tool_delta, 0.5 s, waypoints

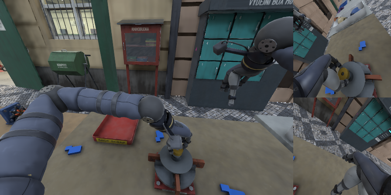R 304 199 381, 0 100 0, 34 0 94, 96, tips 15 -12 123, 21 106 124, 4 106 125, -13 107 122, -28 104 102. L 115 370 276, 0 100 0, -94 0 -34, 21, tips 14 -22 124, 14 -70 125, 6 -45 63, -10 -42 56, -22 -42 51. Base. Camera 1339, 0 48 88, 100 0 0

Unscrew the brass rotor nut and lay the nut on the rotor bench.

R500500500500500500500 L500500499500500490507t501505500i500495500m500500500r500501500l501501501 B500500500
